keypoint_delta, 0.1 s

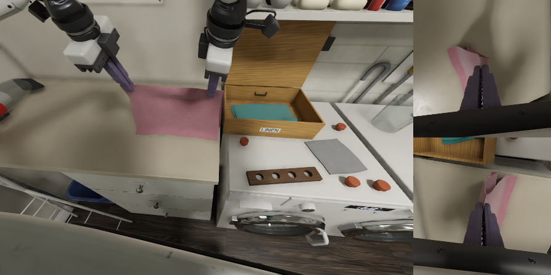R 14 231 386, -10 93 35, -14 34 -93, 3. L -254 233 421, 3 94 34, 14 -34 93, 3. Base. Camera 480, 0 76 65, 100 0 0

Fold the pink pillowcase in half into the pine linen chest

R515473490507487525507495519 L509473492518487521518495515 B500500500
